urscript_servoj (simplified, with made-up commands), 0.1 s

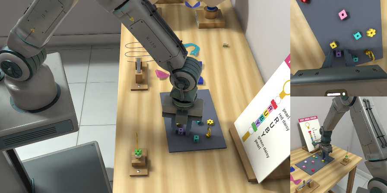R joints 35 34 -3 106 3 41 -100, 459 -294 19, 0 1 -100, 87 -48 0, 30. Torso joints 439. Camera 166 -871 798, 21 68 -70, 95 -32 -2
servoj([0.6026, 0.5848, -0.0455, 1.8536, 0.0479, 0.7075, -1.7416])
rq_move(186)
set_torso([0.439])

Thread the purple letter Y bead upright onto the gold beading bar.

rq_move(255)
